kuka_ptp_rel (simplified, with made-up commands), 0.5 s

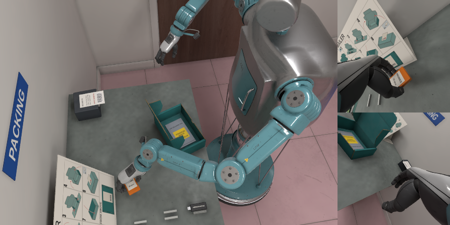R joints 13 79 -28 131 53 -48 22, 387 -301 143, 4 -4 -100, 87 50 1, 57, tips 15 11 125, 21 83 125, 4 83 125. L joints 56 28 -58 71 21 -70 61, 621 261 64, 0 5 -100, -93 -36 -2, 43, tips 15 -18 124, 21 -77 125, 4 -77 125. Torso joints 369. Base. Camera 513 702 1211, -7 -55 -84, -99 15 -2

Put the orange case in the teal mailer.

R: PTP_REL {A1 0.03, A2 -0.08, A3 -0.03, A4 -0.05, A5 -0.01, A6 -0.04, A7 -0.05}
R: GRIP(56.7)
L: PTP_REL {A1 0.80, A2 4.65, A3 2.14, A4 16.45, A5 2.20, A6 -13.12, A7 2.14}
L: GRIP(28.7)
